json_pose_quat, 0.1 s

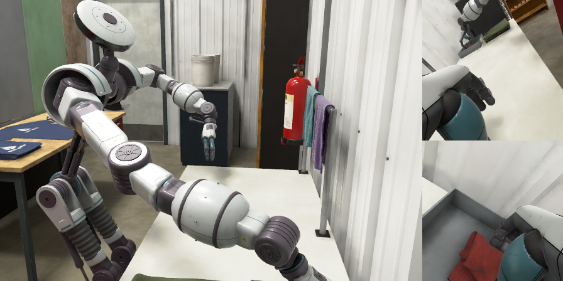R 876 -700 849, -7 1 -100, 100 -2 -7, 70, tips 21 13 153, 30 103 154, 5 104 154. L 455 355 923, 4 -17 -98, -26 95 -17, 76, tips 21 -10 153, 30 -106 155, 6 -106 154. Base. Camera 739 -1475 1502, -14 96 -26, 99 15 0
{"right": {"position": [0.876, -0.700, 0.849], "rotation": [0.029, -0.713, -0.701, 0.021], "gripper": 0.070, "thumb": [0.021, 0.013, 0.153], "index": [0.030, 0.103, 0.154], "middle": [0.005, 0.104, 0.154]}, "left": {"position": [0.455, 0.355, 0.923], "rotation": [0.009, -0.134, 0.987, -0.086], "gripper": 0.076, "thumb": [0.021, -0.010, 0.153], "index": [0.030, -0.106, 0.155], "middle": [0.006, -0.106, 0.154]}, "base": [0.000, 0.000, 0.000]}

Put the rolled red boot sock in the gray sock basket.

{"right": {"position": [0.877, -0.700, 0.847], "rotation": [0.054, -0.718, -0.692, 0.053], "thumb": [0.022, 0.013, 0.153]}, "left": {"rotation": [0.009, -0.134, 0.987, -0.087], "index": [0.030, -0.107, 0.155]}}
